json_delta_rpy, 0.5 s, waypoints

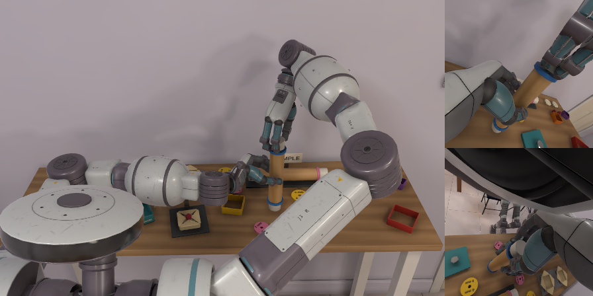R 657 -407 272, 1 1 -100, -82 57 0, 46, tips 22 25 153, 34 91 154, 9 91 154. L 657 -399 142, 17 -88 -45, -98 -18 -1, 36, tips 22 -29 153, 34 -85 154, 9 -86 154. Camera -388 -297 1015, 81 5 -59, 3 -100 -3

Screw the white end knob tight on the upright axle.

{"right": {"position": {"x": 0.3, "y": -0.6, "z": -0.8}, "rotation": {"roll": 0.0, "pitch": 0.0, "yaw": -0.2}, "grip": 0.27, "thumb": {"thumb_x": -0.9, "thumb_y": 5.3, "thumb_z": 0.0}, "index": {"index_x": 0.0, "index_y": -10.2, "index_z": 0.0}, "middle": {"middle_x": 0.0, "middle_y": -3.9, "middle_z": 0.1}}, "left": {"position": {"x": 0.1, "y": -0.8, "z": -2.8}, "rotation": {"roll": 0.2, "pitch": 0.1, "yaw": 0.0}, "grip": 0.18, "thumb": {"thumb_x": 1.0, "thumb_y": -37.2, "thumb_z": -12.0}, "index": {"index_x": -2.0, "index_y": 18.7, "index_z": -5.0}, "middle": {"middle_x": -0.3, "middle_y": 18.1, "middle_z": -6.1}}}
